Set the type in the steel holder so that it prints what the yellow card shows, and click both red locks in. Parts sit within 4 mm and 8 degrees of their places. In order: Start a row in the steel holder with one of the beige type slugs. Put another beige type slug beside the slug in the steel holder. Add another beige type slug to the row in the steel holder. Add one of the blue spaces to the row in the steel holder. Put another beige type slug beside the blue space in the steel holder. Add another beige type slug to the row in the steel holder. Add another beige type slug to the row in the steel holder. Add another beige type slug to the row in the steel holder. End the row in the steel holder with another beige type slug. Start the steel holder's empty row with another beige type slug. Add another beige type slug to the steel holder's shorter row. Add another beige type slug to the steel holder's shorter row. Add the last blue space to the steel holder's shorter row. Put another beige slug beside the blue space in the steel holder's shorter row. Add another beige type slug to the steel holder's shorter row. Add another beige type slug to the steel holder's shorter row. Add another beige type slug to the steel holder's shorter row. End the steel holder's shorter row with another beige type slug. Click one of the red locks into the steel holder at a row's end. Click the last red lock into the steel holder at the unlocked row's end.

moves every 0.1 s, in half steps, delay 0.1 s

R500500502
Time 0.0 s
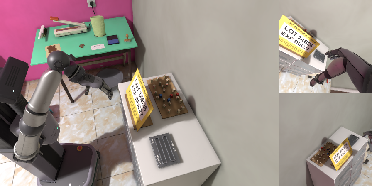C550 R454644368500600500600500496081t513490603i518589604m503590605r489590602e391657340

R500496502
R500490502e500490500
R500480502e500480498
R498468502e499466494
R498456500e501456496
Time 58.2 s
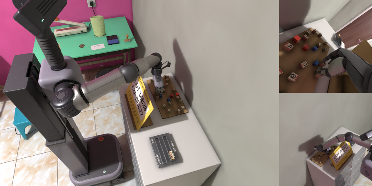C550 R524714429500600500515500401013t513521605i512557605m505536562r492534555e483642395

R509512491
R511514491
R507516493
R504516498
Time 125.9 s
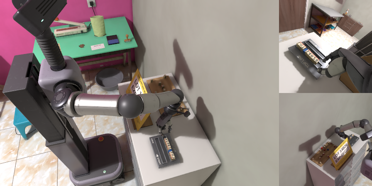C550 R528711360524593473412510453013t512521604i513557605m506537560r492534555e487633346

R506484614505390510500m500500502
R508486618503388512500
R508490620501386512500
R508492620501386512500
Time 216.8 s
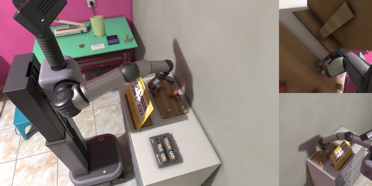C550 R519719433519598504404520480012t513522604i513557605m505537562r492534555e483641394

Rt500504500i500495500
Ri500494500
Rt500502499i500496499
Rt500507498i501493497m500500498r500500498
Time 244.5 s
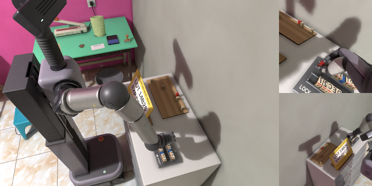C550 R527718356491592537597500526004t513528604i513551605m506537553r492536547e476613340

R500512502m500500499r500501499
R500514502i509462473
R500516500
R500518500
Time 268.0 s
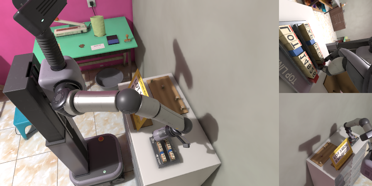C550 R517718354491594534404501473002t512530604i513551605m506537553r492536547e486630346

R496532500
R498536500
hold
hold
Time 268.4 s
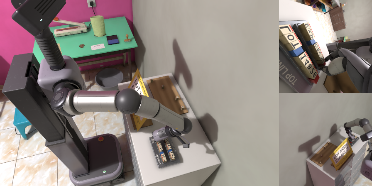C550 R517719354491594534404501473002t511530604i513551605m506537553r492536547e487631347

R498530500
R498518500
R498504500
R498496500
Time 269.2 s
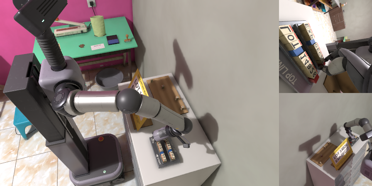C550 R517718354491594534404500473002t512530604i513552605m506537553r492536547e486629347

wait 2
R496494500
R496498500t504532483i506469483
Rt501512496i502488496
Rt500499500i500501500
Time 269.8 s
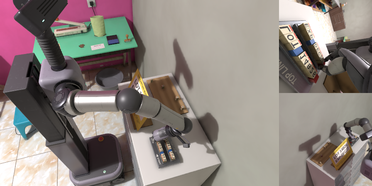C550 R517718354491594534404500473002t512530604i513551605m506537553r492536547e486629347

Rt500498500i500502500
R498498500t500498499i500504500
Rt500498499i500505500
Rt501493499i500506500m500499504r500499504
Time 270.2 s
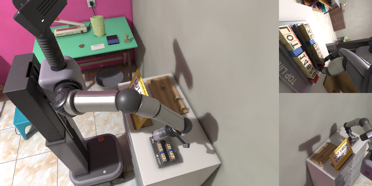C550 R517718354491594534404500472007t512526604i513554605m506537553r492536547e486629347

Rt501492500i500503500m500500505
R498496502t500495500i499501500m500500505r500500506
R498486502t500499501m500500505r500499505
R498472502m500500505r500499504
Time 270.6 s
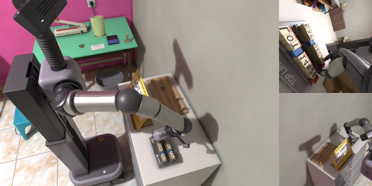C550 R517718354491594534404500472016t513519604i513558605m506537557r492535551e486629347

R498450502498500498500m500500502
R498432502494500499500m499500502r500500501
R496414504482498496500r500500501
R497406506467500491500e471422561
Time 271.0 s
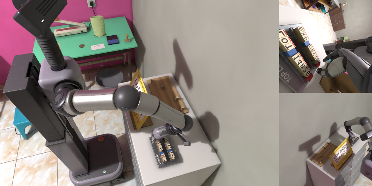C550 R517712354491594533404501472015t513520605i512558605m506537561r492534555e484624347

R495422506459500489500m500500501e473430585
R497448508459500487500e480448594
R497474506465500491500e487472581
R498490504473500492500e491488565
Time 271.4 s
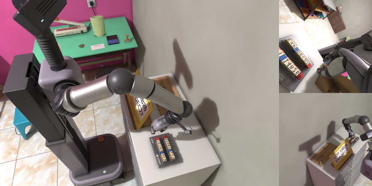C550 R517699354497599512404500472015t513520605i512558605m505536562r492534555e480612361

R498498502482500496500e496498549
R498502502488500497500
R498504502492500499500e501504530
Re500506524
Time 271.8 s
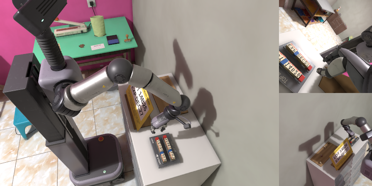C550 R517699354500600502404500472015t513520605i512558605m505536562r492534555e479612368

hold
hold
hold
hold
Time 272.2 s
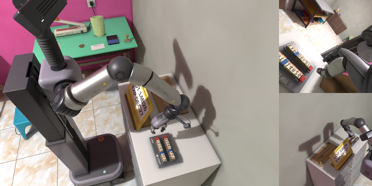C550 R517699354500600500404500472015t513520605i512558605m505536562r492534555e479613370

hold
hold
hold
hold
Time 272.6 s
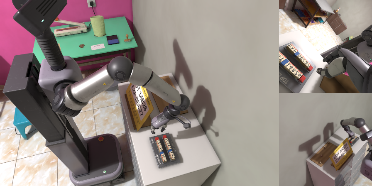C550 R517699354500600500404500472015t513520605i512558605m505536562r492534555e479613370

hold
hold
hold
hold
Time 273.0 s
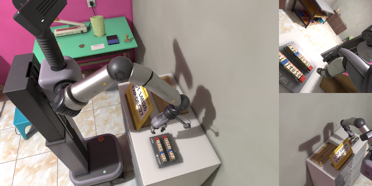C550 R517699354500600500404500472015t513520605i512558605m505536562r492534555e479613370

done
